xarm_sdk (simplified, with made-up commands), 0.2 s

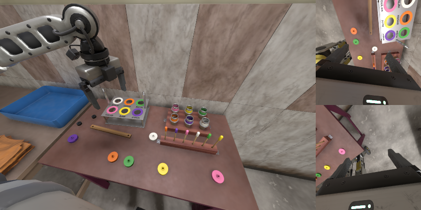R 272 -401 1052, 0 0 -100, -34 -94 0, 110. L 363 268 1107, 0 0 -100, 97 -26 0, 110. Base. Camera 123 23 1341, 70 20 -68, 28 -96 0
right.set_servo_cartesian([271.5, -400.5, 1051.8, -179.8, -0.1, -20.0])
right.set_gripper_position(850)
left.set_servo_cartesian([363.1, 268.5, 1107.4, -179.8, -0.2, 74.9])
left.set_gripper_position(850)
base.move(0.0, 0.0, 0.0)

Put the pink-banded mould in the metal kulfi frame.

right.set_servo_cartesian([270.3, -399.9, 1052.8, -179.8, -0.1, -20.0])
left.set_servo_cartesian([360.5, 269.9, 1108.4, -180.1, -0.2, 74.9])
base.move(-0.6, -0.4, -1.0)
